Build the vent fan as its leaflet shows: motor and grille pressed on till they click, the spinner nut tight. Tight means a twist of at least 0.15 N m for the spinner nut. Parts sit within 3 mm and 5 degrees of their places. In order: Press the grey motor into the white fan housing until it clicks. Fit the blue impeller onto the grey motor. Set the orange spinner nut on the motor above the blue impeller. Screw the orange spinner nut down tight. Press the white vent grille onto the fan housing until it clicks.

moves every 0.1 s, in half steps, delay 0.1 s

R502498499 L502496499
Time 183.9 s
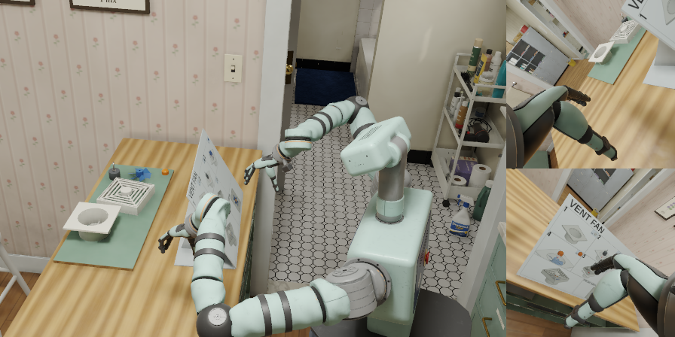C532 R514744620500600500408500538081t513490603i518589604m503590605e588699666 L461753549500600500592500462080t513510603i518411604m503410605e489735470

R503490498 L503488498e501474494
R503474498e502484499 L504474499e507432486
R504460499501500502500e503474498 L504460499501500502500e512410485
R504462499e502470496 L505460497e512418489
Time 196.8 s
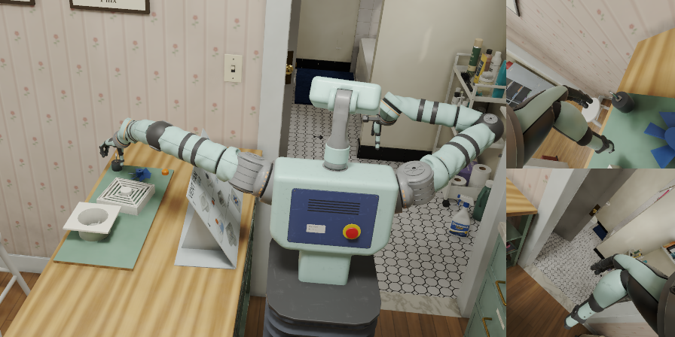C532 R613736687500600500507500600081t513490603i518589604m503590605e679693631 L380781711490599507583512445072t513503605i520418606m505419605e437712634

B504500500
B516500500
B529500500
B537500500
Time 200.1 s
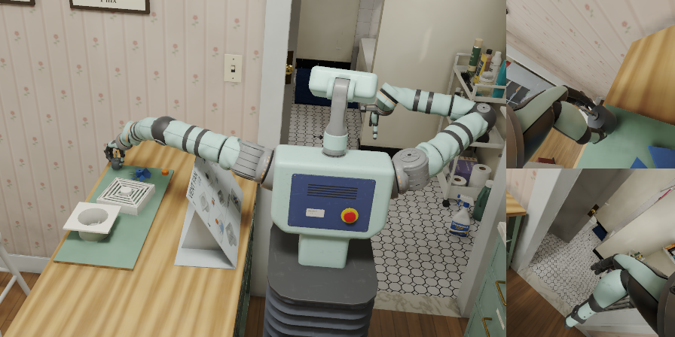C532 R614736705500600500507500600081t513490603i518589604m503590605e681693649 L379790725490599506584512447034t512485604i520437605m505440605e438716652

L504448430500474500500t502482496i499510498m500507498
L504456413500472500500t502481496i499511498
L506464405500472500500t502483496
L506470402499472498500t502485497i499509498m499505498
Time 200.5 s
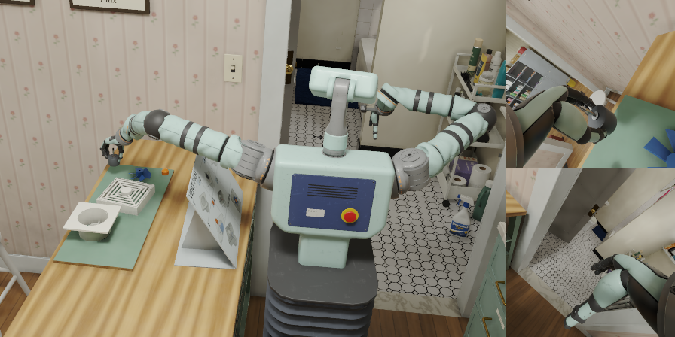C532 R614736705500600500507500600081t513490603i518589604m503590605e681693649 L380779708488599505593513465034t512485604i520437605m506440605e433703635

L505474400499472498500t502486498i499508499m499504499
L504478398499470498500t502487498
L504482398499470498500
L504484398499472498500t502489498i499508499m501503499e503484433
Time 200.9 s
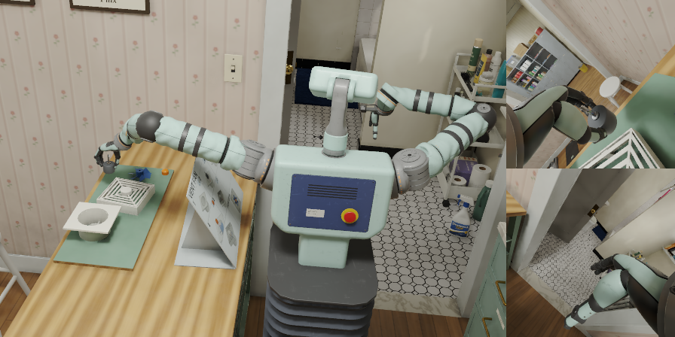C532 R614736705500600500507500600081t513490603i518589604m503590605e681693649 L380775689487599503598513484034t513485604i520436606m505440605e432698622

L506486397499472498500t501491499i499507499m501502500e505490432
L506490397499472498500t501492499
L503492397499472498500t501493499i499506499m500501500
L503496404497470499500t501493499
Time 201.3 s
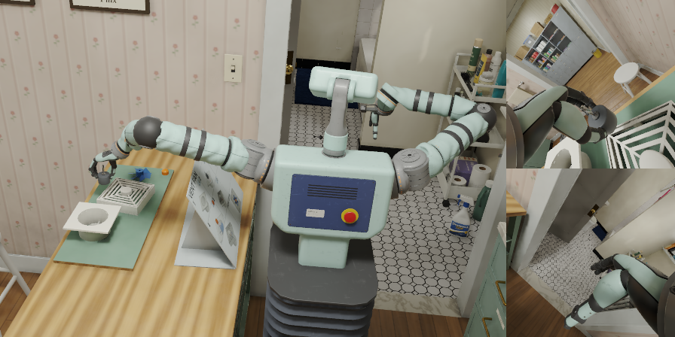C532 R614736705500600500507500600081t513490603i518589604m503590605e681693649 L381773667488599500599512505034t513485605i521436606m505440605e434695607

L503498411497470499500t501494499i499505499
L503500428499472498500e508496473
L504504445500472500500t501492499e503500486
L503506464500476500500t501489498i499507499m500502499
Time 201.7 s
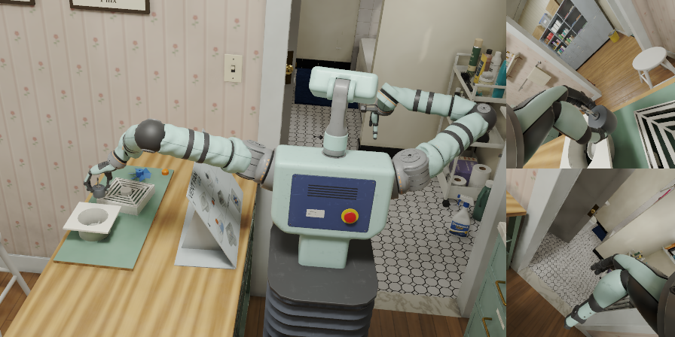C532 R614736705500600500507500600081t513490603i518589604m503590605e681693649 L381773649488599497596512526035t513486605i520437606m505440605e436693598

L503506479499482498500t501486498i499508499m500504499
L501502490497488499500
Lt501486498i499509499m500505499
L503496498500498500500t501488498m500504499
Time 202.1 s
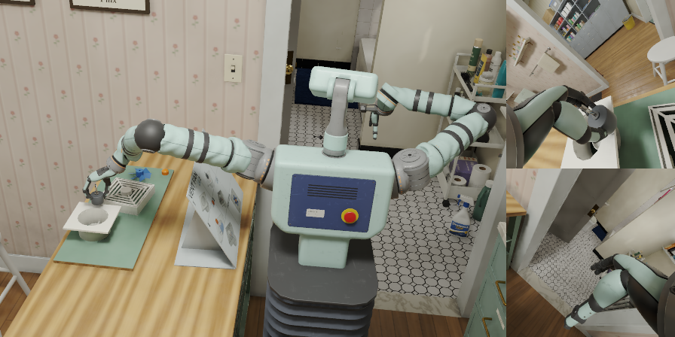C532 R614736705500600500507500600081t513490603i518589604m503590605e681693649 L381775643489599495591512540034t513485605i520436606m505440605e436693599

Lt501491498i499508498m500503499
Lt501493499i499506499m500501500
L502494499t500494499i499505499
Lt501493499
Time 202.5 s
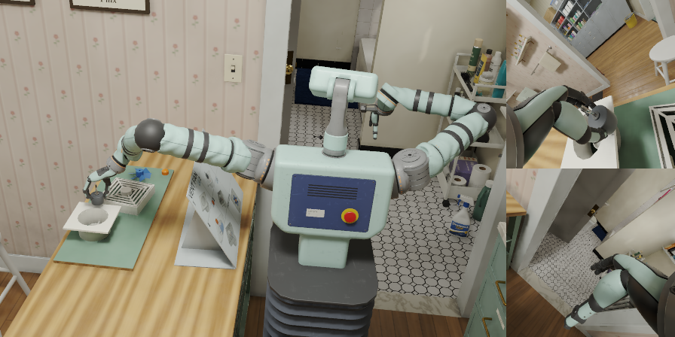C532 R614736705500600500507500600081t513490603i518589604m503590605e681693649 L382775643489599495591512541034t513486605i520437605m505440605e436693599

Lt501491499i499506499 B491500500
Lm500502499 B476499500
Lt501490499 B465499500
Lt501491499 B464499500
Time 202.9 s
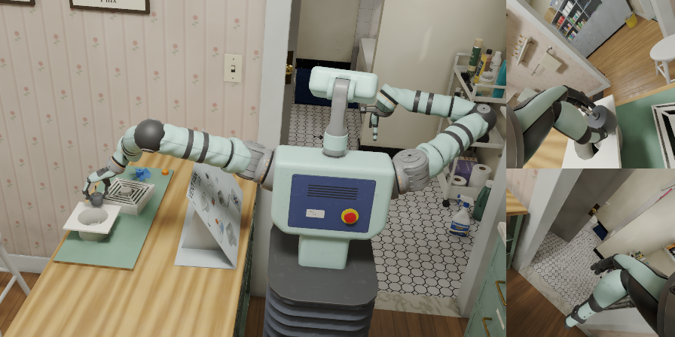C532 R614737703500600499507501600081t513490603i518589604m503590605e681693644 L381775641489599494591513540034t513486605i520437606m505440605e436693594

B474499501
hold
hold
hold
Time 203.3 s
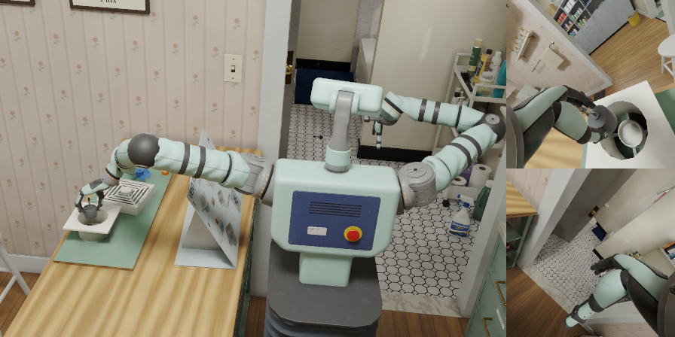C532 R613734685500600501507499600081t513490603i518589604m503590605e680693634 L381774623489599496591511541034t513485605i520437606m505440605e435693583

hold
hold
hold
hold
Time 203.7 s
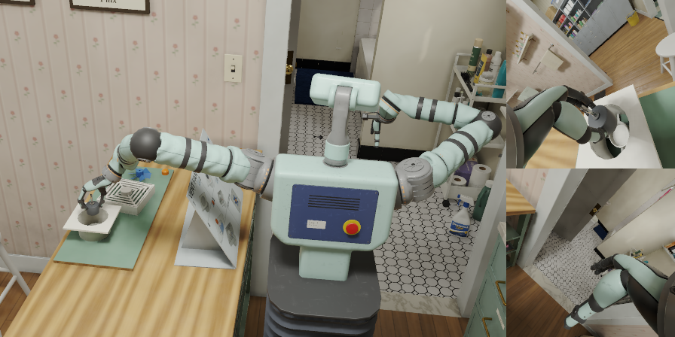C532 R613736690500600500507500600081t513490603i518589604m503590605e680693634 L381775628489599495591512541034t513485605i520437606m505440605e435693583

hold
hold
hold
L506506498503500501500
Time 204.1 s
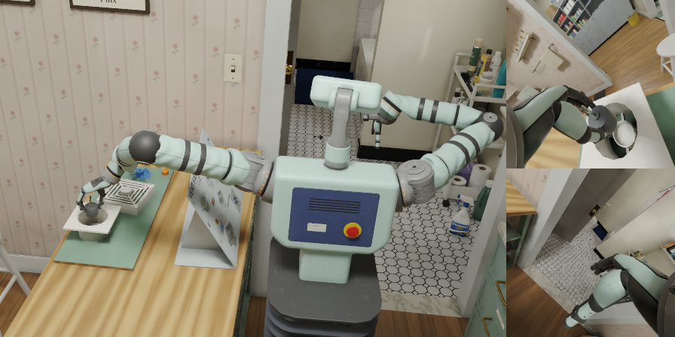C532 R613736690500600500507500600081t513490603i518589604m503590605e680693634 L381775628489599495591512541034t513485605i520437606m505440605e435693584

L508518494508500502500
L507532493
L504540495
L502540499
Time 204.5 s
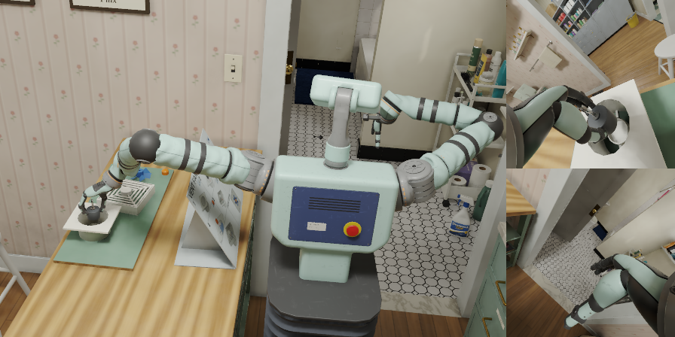C532 R613736689500600500507500600081t513490603i518589604m503590605e680693634 L382781627488599498591511541034t513485605i520437606m505440605e434694587

L501534502
L502522499
L502510496
L504508495
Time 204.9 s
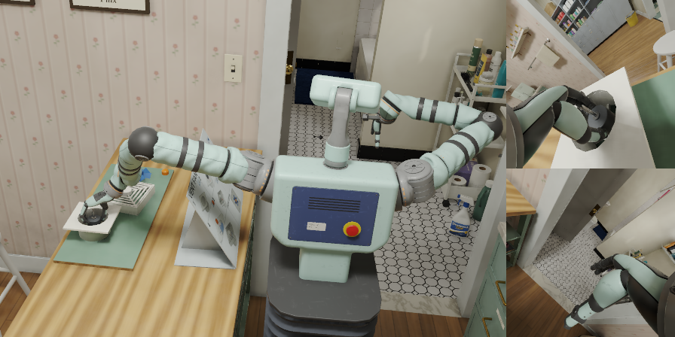C532 R613736690500600500507500600081t513490603i518589604m503590605e680693634 L381789628489599498591511541034t513485605i520437606m505440605e433695591

L502508496
L502508499t500490498i499508499
L501508502t501488498i499509499m501504499
Lt501488498i499510499m500506499
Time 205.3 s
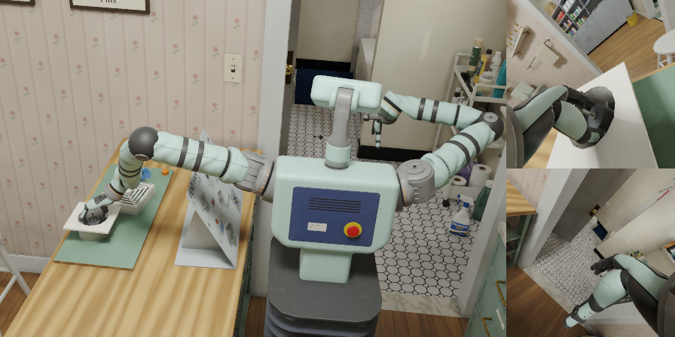C532 R613736689500600500507500600081t513490603i518589604m503590605e680693634 L382791627488599498590511541034t512484604i520436606m505439605e433696593

Lt503488498i499511498m500507498
hold
Lt503489498i499510498
Lt503490498m500506498
L502490503
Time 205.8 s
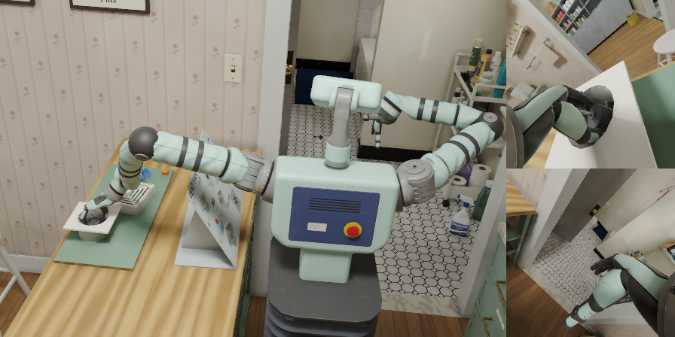C532 R613736689500600500507500600081t513490603i518589604m503590605e680693634 L382791627488599498590511541034t511484604i520436606m505439605e432696594

L501478502496500498500t504489498i498511498
L499468503484500494500t503485497i498512498m500507498
L498458501473502492500t502482496
L500460500467502491500
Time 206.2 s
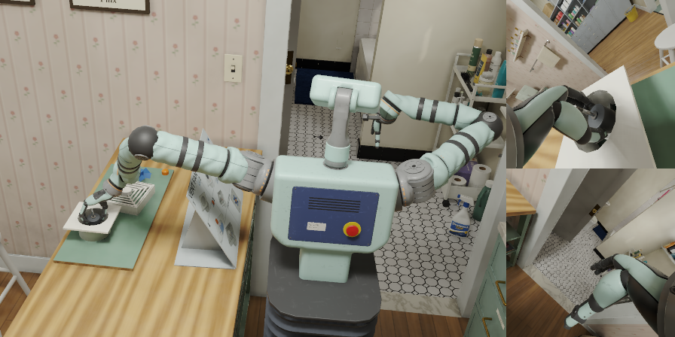C532 R613736690500600500507500600081t513490603i518589604m503590605e680693634 L381787628492599490591512540033t514485604i519437605m505441605e433695593

L500468500470500491500t501483497m500505499
L500480500481500493500t501484497i499510498m500504499
L500488500491500497500t501486497
Lt501488498i499508499m500503499
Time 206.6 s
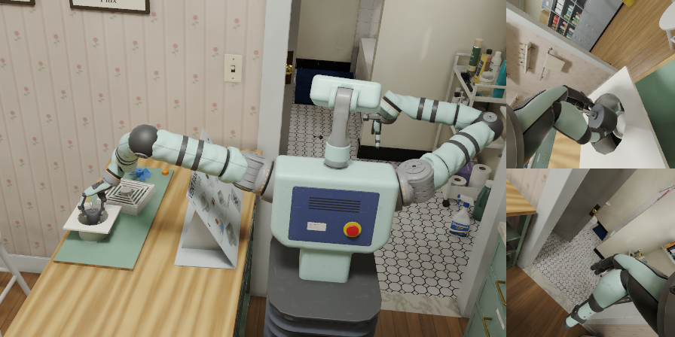C532 R613736690500600500507500600081t513490603i518589604m503590605e680693634 L381781628498596472592513537033t513485604i519437605m505441605e432696596

Lt501490499i499507499m501502500
Lt501492499m501501500
Lt500492499i499506499
Lt500493499i500506499
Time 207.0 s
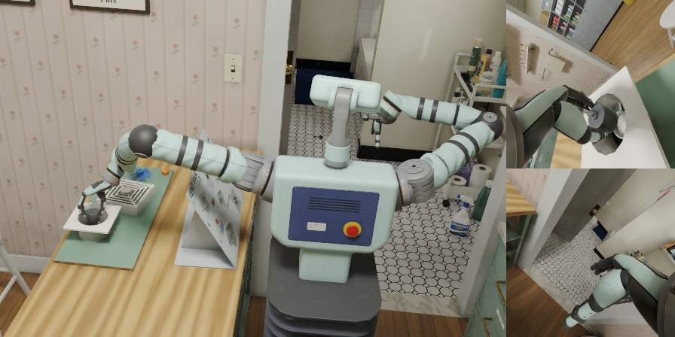C532 R613736689500600500507500600081t513490603i518589604m503590605e680693634 L381781627498596471592513537034t513485605i519437606m506440605e432696597

Lt500494499m500501499
Li500505499
hold
L502496496t501489499i499506499m500502500
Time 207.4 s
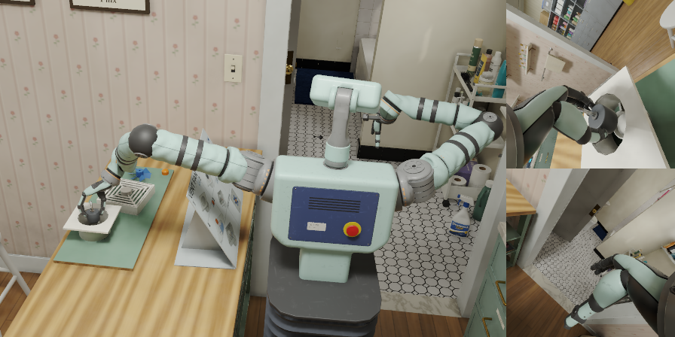C532 R613736690500600500507500600081t513490603i518589604m503590605e680693634 L381781628498596471592513537035t513486604i520437605m506440605e432696597

Lt501485497i499509498m500504499
Lt501481496i499511498m500506498
Lt501484497i499510499
L502502496505500504500t501488498i499509499m500503499
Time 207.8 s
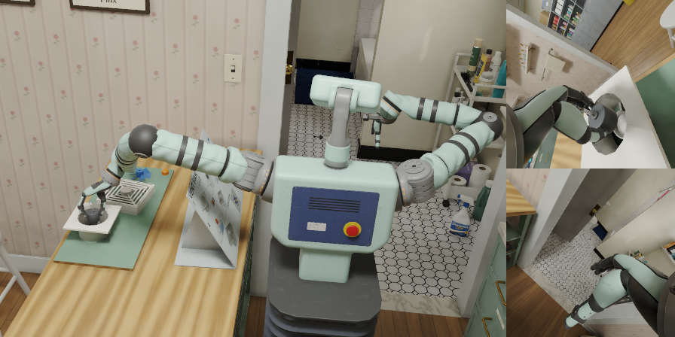C532 R613736689500600500507500600081t513490603i518589604m503590605e680693634 L381781627498596471592513537033t513485604i520437605m506440605e432696597

L504512492517500510500t501490499i498508499
L504520492517500510500t501492499i498507499m500501500
L504524495509500506500t501494499i499505499m499500500
L503522498t501495499
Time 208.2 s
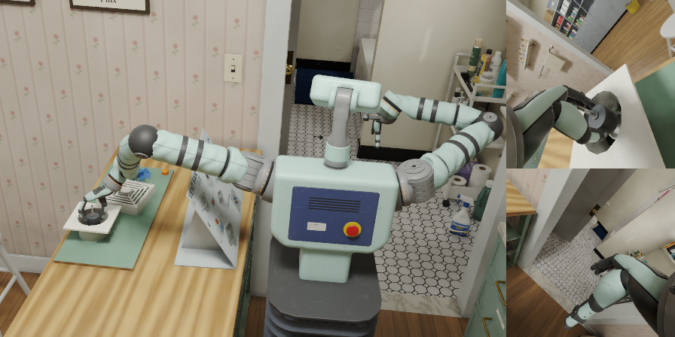C532 R613736689500600500507500600081t513490603i518589604m503590605e680693634 L381787627492598480591516539034t513486605i520437606m506440605e432696596

L502516499t501496499i500504499
L502510499t501493499
L503508498t501488499i499506499m500502500
L503506498502500499500t502483497i499509498m500505499
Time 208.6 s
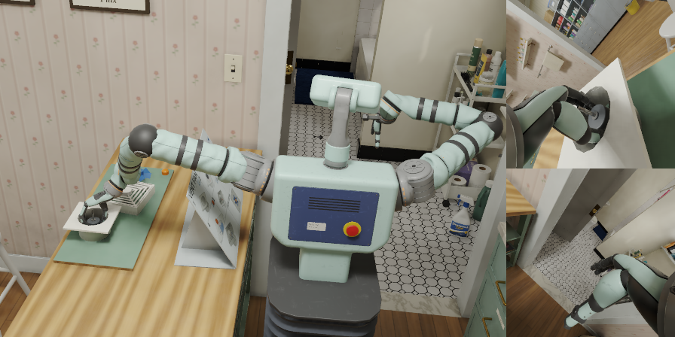C532 R613736690500600500507500600081t513490603i518589604m503590605e680693634 L381791627492598480591516539034t513485604i520437606m505440605e432697599

L502504499t502480496i499511498m500507498
L501502497t502484497i499510498m500505499
Lt501488498i499509499m500503500
Lt501491499i499507499m501501500
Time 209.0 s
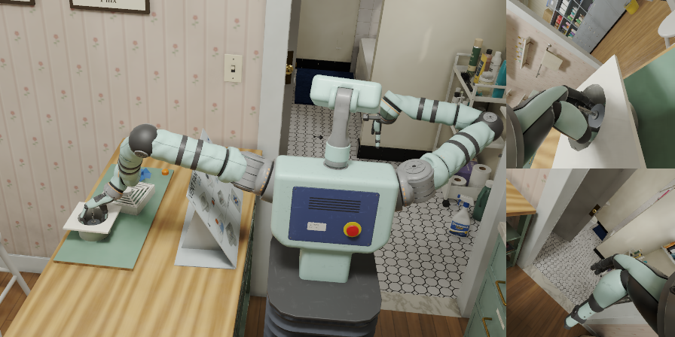C532 R613736690500600500507500600081t513490603i518589604m503590605e680693634 L381792627492598481591515539033t513485605i520437605m505441605e432698600

Lt501493499i499506499m501500500
Lt501494499
L503496498503500501500t501488498i499508499m500503499
L502498496507500500500t502478494i499513497m499507497
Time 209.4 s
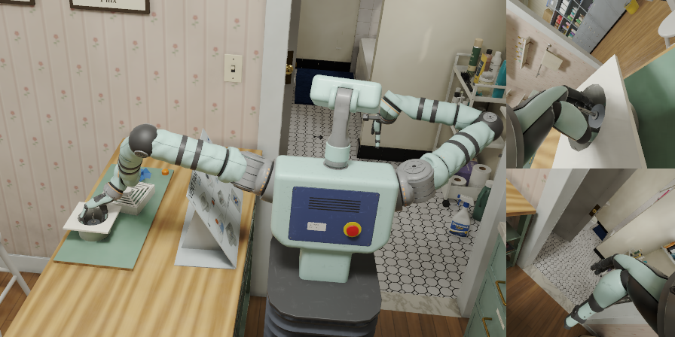C532 R613736689500600500507500600081t513490603i518589604m503590605e680693634 L381792627492598481591515539034t513486605i520437606m506440605e432697600

L502500496509500499500t503468489i498518495m499512495
L502502496t504467488i498519495m499513495
L501504497t504468489i498520495
L501510497t504470490i498519495m500512496
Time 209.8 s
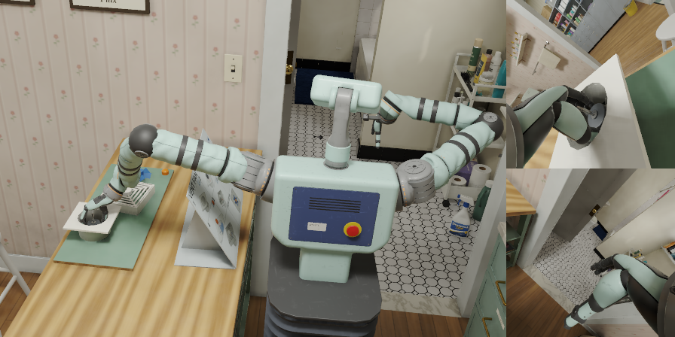C532 R613736689500600500507500600081t513490603i518589604m503590605e680693634 L382792626493599485591513539031t512483604i520437605m505442604e432697599

L501516497t504473492i498517496m500510497
L500520500t504478494i498515497m500507498
L498520501t503482496i498513498m500506499
L497520499t502485497i498512498m500506498
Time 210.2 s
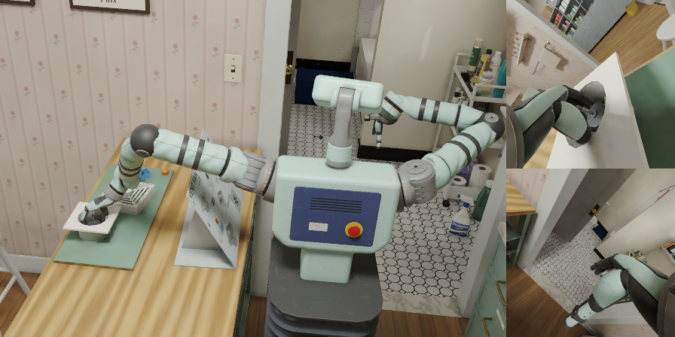C532 R614736689500600500507500600081t513490603i518589604m503590605e680693634 L382793626492599485591513540031t512482604i521436606m505442605e432698600

L497514499t502486497i498511498
L498502501t502487497m500505498
L500492500t502484497i499512498m500505499
L500482500t503476494i499515497m500509497
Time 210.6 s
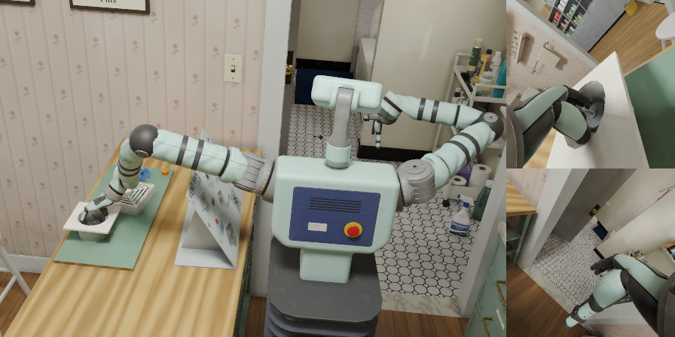C532 R613736690500600500507500600081t513490603i518589604m503590605e680693634 L382793626493599485591512540031t511483604i520437606m505442604e432697600

L500478500t504473492i498517496m500510496
L503482498m500510496
Lt503478494i498515497m500508497
Lt502482495i498513497m500506498
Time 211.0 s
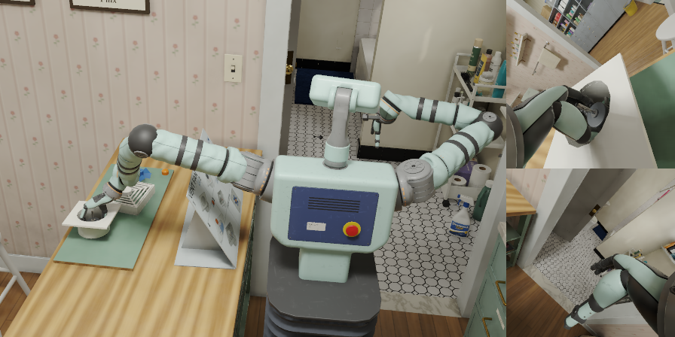C532 R613736690500600500507500600081t513490603i518589604m503590605e680693634 L381791627493599485591513539030t512483604i521437606m505443604e432696598

Lt502485497i498512498m500505499
L501494497t502488498i498510498m501503499
Lt502491498i499509498m501502499
Lt501492499i499508499m500501500
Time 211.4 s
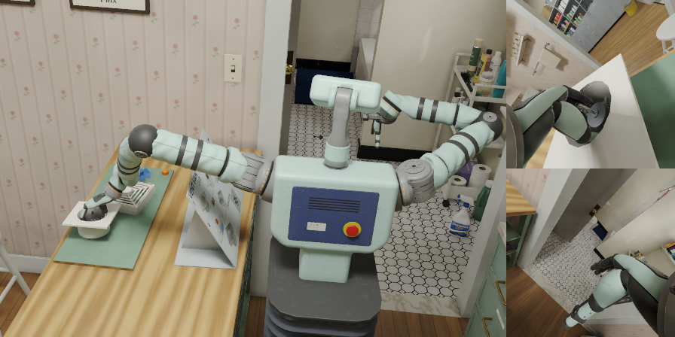C532 R613736690500600500507500600081t513490603i518589604m503590605e680693634 L381791626493599485591513539031t512483604i520437606m505443605e432696598

Lt501493499i499507499
L503500498504500502500t500496500i499504500m500501500
L505510497512500504500t500499500i499500500m501500500
L505512497515500504500t500501500i500499500m500499500
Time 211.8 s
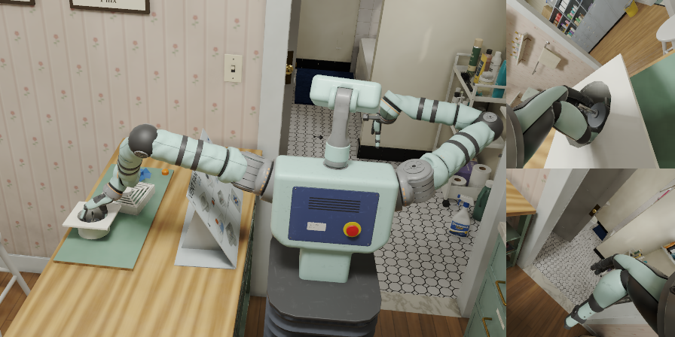C532 R613736689500600500507500600081t513490603i518589604m503590605e680693634 L381792626492599487591513540033t512484605i520436606m505442605e432696598

L503502498i500498500m500498500
L501494502t500502500i500498500m500498500
L499490506t500503500i500498500m500497500
L497480507t501505499i500496499m500492499
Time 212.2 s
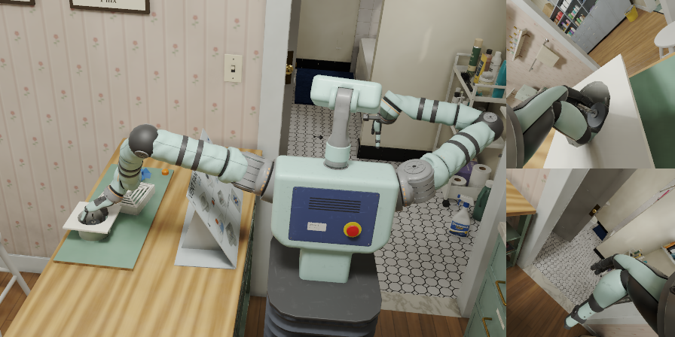C532 R613736689500600500507500600081t513490603i518589604m503590605e680693634 L382793627490599492591512540037t512486605i520434606m505439606e432696597

L499468503t501503500i500497499m500491499
L502452499500506500500i500500499
L503434501502512499500i500501500m500498500
L509436520501520497500m500501500e511488456
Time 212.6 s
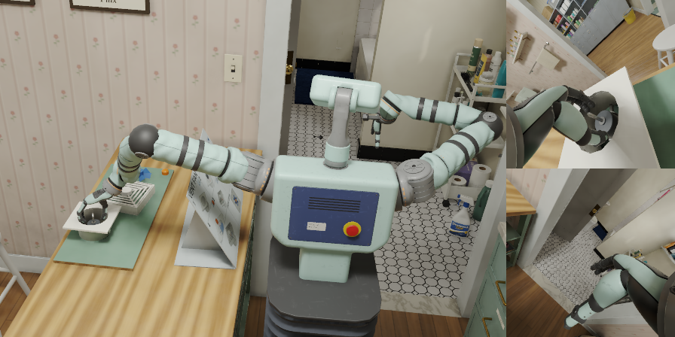C532 R613736690500600500507500600081t513490603i518589604m503590605e680693634 L381785628490599493592512537046t512489605i520432605m505431605e433694593

L517452558501526497500e502502484
L524470585501530497500
L527484598499532496500
L525490599501532497500
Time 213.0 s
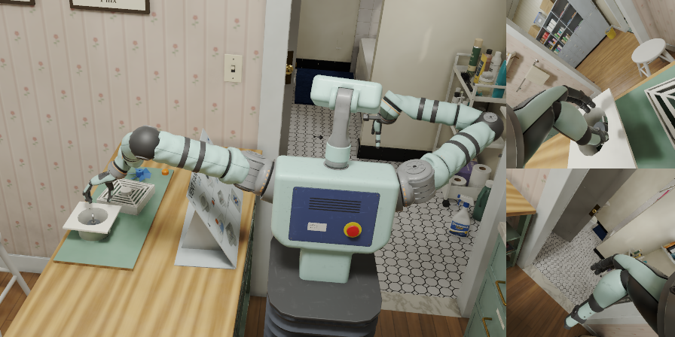C532 R613736689500600500507500600081t513490603i518589604m503590605e680693634 L385776642492600495598509518045t512489605i520432605m505432605e434693589

L526494596502530496500
L526498593502530496500
L528500595501530497500
L529502596502530496500
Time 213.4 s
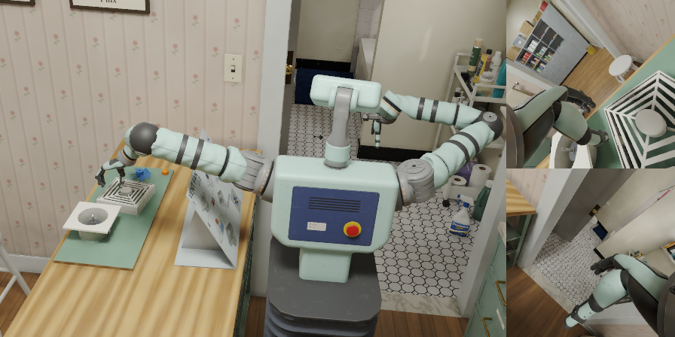C532 R613736690500600500507500600081t513490603i518589604m503590605e680693634 L390776665494600496600506494045t512489605i520432605m505432605e432696599

L528504595502532496500
L526508596503532498500
L526510596503530498500
L528512595501530497500
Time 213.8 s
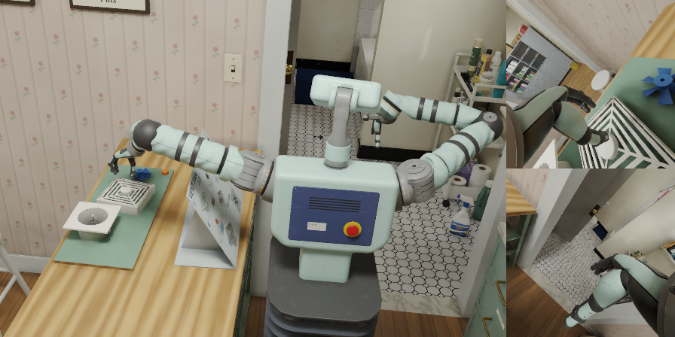C532 R613736690500600500507500600081t513490603i518589604m503590605e680693634 L396778687496600498596503471045t512489605i520432605m505432605e432700613

L526516593501532497500e516522571
L523518588503532498500
L522520579503532498500
L517522561503528498500
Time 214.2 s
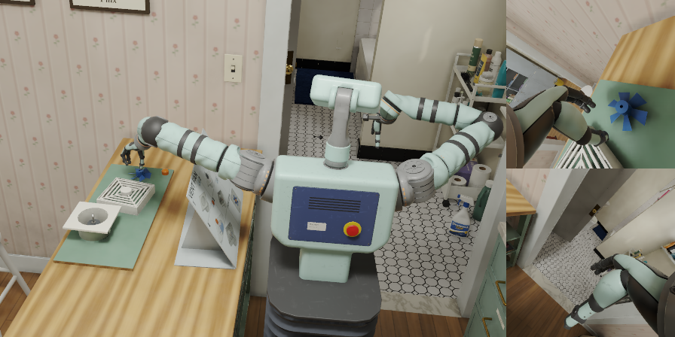C532 R613736690500600500507500600081t513490603i518589604m503590605e680693634 L401783707498600499586501449045t512489605i520432605m505432605e435705628

L511522538503522498500
L506518520502516499500
L502510506
L502502499501504502500
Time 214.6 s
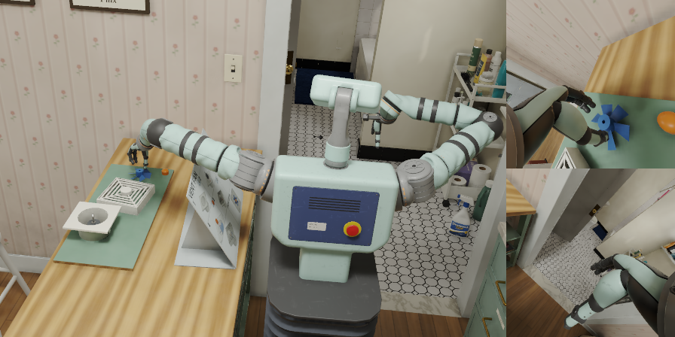C532 R613736690500600500507500600081t513490603i518589604m503590605e680693634 L403788716500600499577500436045t513489605i520432605m505432605e438711635

hold
hold
L501514497502500499500t500497500i500503500m500502501
L501528497t500492500i500508500m500508501
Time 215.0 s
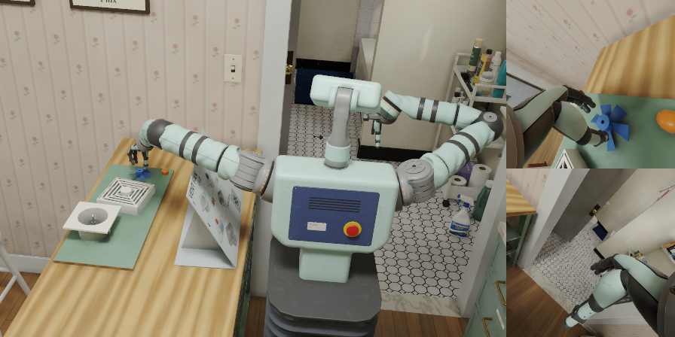C532 R613736689500600500507500600081t513490603i518589604m503590605e680693634 L403789716500600500576500435045t513489605i520432605m505432605e438711635

L502526499t500488500i500512500m500512500
L502520499t500497500i500501500m500501500
L502508499t501493499i499503500m500503499
L501498497t500497500i500503500m500504500
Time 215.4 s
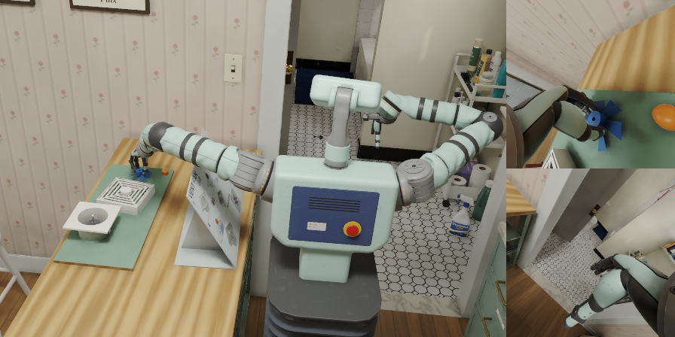C532 R613736690500600500507500600081t513490603i518589604m503590605e680693634 L403795716500600500576500435029t513481605i520440606m505439605e438714637

Lt500498499i500503499m500503499
Lt500495499i500504499m500504499
Lt500494498i499503499
Lt500497500i500502500m500501500
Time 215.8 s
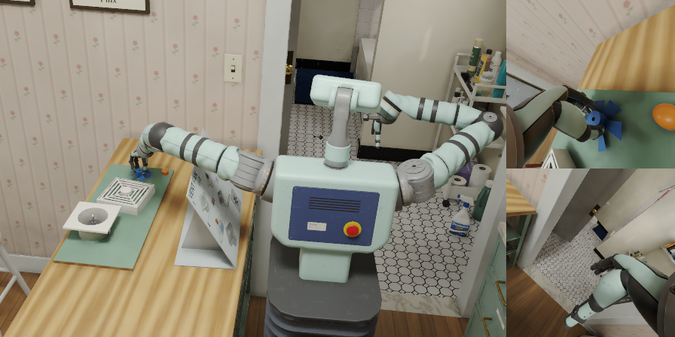C532 R613736689500600500507500600081t513490603i518589604m503590605e680693634 L403795716500600500576500435022t513478604i520443605m505442605e438715637

Lt500497500m500501500
Li500502500m500502500
L502488496t501495499i499503500m500503500
L502478496500498500500m500504499
